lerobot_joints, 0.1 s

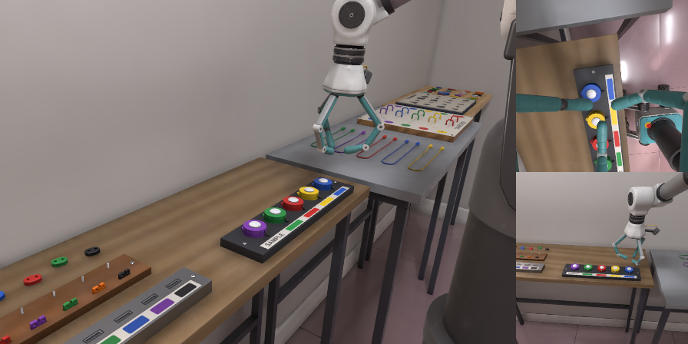R joints 78 85 -111 98 -97 57 53, 360 -475 80, 0 0 -100, -79 61 0, 29, tips 0 -21 168, 18 10 167, -18 10 167. Torso joints 508. Base. Camera 20 337 374, 51 -78 -35, -82 -56 6
{"j1.pos": 77.9, "j2.pos": 84.6, "j3.pos": -111.5, "j4.pos": 98.1, "j5.pos": -97.2, "j6.pos": 56.8, "j7.pos": 53.4, "grip.pos": 17, "thumb_x.pos": 0.0, "thumb_y.pos": -21.0, "thumb_z.pos": 167.7, "index_x.pos": 18.4, "index_y.pos": 10.3, "index_z.pos": 167.0, "middle_x.pos": -18.3, "middle_y.pos": 10.5, "middle_z.pos": 167.2, "t1.pos": 507.7, "forward.pos": 0.0, "left.pos": 0.0, "turn_left.pos": 0.0}

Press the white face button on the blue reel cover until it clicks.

{"j1.pos": 77.6, "j2.pos": 85.5, "j3.pos": -111.4, "j4.pos": 99.3, "j5.pos": -97.6, "j6.pos": 56.9, "j7.pos": 53.8, "grip.pos": 17, "thumb_x.pos": 0.0, "thumb_y.pos": -21.0, "thumb_z.pos": 167.8, "index_x.pos": 18.6, "index_y.pos": 10.4, "index_z.pos": 167.1, "middle_x.pos": -18.5, "middle_y.pos": 10.6, "middle_z.pos": 167.4, "t1.pos": 507.7, "forward.pos": 0.0, "left.pos": 0.0, "turn_left.pos": 0.0}
